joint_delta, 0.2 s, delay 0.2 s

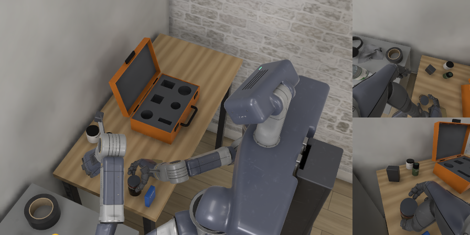R joints 29 11 -81 99 -32 -78 111, 459 -8 896, 39 38 -84, 70 -71 1, 61, tips 15 8 125, 24 84 125, 6 83 125, -10 40 66, -21 39 60. L joints 37 77 -64 104 65 -96 106, 498 82 1139, -3 -59 -81, -76 -52 40, 96, tips 15 12 123, 21 -106 124, 4 -106 125, -13 -107 122, -28 -104 102. Torso joints 659. Base. Camera -43 728 2324, 27 -58 -77, -90 -43 1

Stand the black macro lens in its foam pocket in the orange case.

R496502502494501503504486t500506500i500492500m500492500r500500500l500500500 B500500500
